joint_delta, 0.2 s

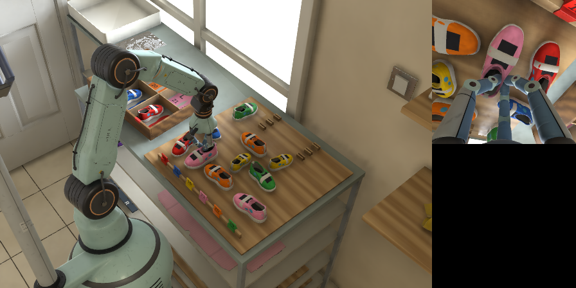R joints 86 22 111 15 47 -88, 14 -452 875, 0 1 -100, 99 -14 0, 3, tips 0 -12 147, 7 5 147, -6 5 146. Torso joints 165. Base. Camera -960 319 2144, 53 -45 -71, -64 -77 1

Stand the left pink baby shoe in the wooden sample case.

R500500500500500500497t500512494i489492492m511492492 B500500500
